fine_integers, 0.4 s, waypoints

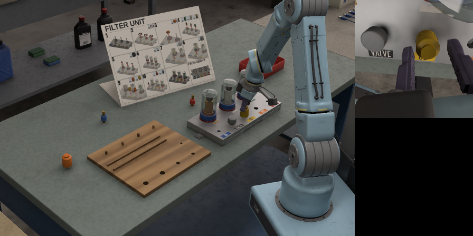R 83 -420 923, 13 -14 -98, -68 -73 1, 39. Base. Camera 802 1040 1918, -26 -80 -55, -96 29 4
8310,-42030,92300,28355,-11188,2688,3874,0,0,0

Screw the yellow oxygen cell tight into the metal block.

7182,-41604,92267,31123,-620,2870,3874,-17,-7,1
